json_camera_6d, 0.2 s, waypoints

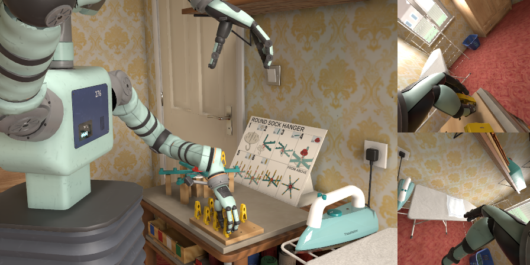R 74 -127 749, 3 98 20, 98 1 -20, 81, tips 13 -10 103, 18 89 104, 3 90 105. L 78 269 1168, 3 98 20, -53 -16 84, 23, tips 13 -21 105, 18 -56 105, 3 -57 106. Base. Camera 567, -3 -98 -20
{"right": {"position": [0.074, -0.127, 0.749], "rotation": [0.200, -0.205, 0.958, 0.979, 0.012, -0.201], "gripper": 0.081, "thumb": [0.013, -0.010, 0.103], "index": [0.018, 0.089, 0.104], "middle": [0.003, 0.090, 0.105]}, "left": {"position": [0.078, 0.269, 1.168], "rotation": [-0.850, 0.130, -0.511, -0.526, -0.156, 0.836], "gripper": 0.023, "thumb": [0.013, -0.021, 0.105], "index": [0.018, -0.056, 0.105], "middle": [0.003, -0.057, 0.106]}, "base": [0.000, 0.000, 0.000]}

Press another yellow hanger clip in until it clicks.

{"right": {"position": [0.074, -0.127, 0.748], "rotation": [0.200, -0.204, 0.958, 0.979, 0.011, -0.202], "gripper": 0.081, "thumb": [0.013, -0.010, 0.103], "index": [0.018, 0.089, 0.104], "middle": [0.003, 0.090, 0.105]}, "left": {"position": [0.080, 0.272, 1.169], "rotation": [-0.850, 0.130, -0.511, -0.526, -0.156, 0.836], "gripper": 0.010, "thumb": [0.013, -0.028, 0.105], "index": [0.018, -0.051, 0.105], "middle": [0.003, -0.051, 0.106]}, "base": [0.000, 0.000, 0.000]}
